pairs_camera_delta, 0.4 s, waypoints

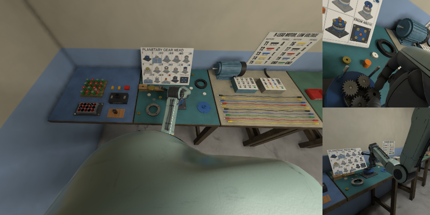R 145 -69 911, 1 46 89, 68 -66 33, 9, tips 22 36 129, 25 73 132, 8 54 77, -13 51 68. Base. Camera 1712, 0 -51 -86

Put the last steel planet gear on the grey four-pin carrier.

position x=+0 y=+4 z=+6 grip=+2 thumb thumb_x=+0 thumb_y=-1 thumb_z=+0 index index_x=+0 index_y=+1 index_z=+0 middle middle_x=+0 middle_y=+0 middle_z=+0 ring ring_x=+0 ring_y=+0 ring_z=+1
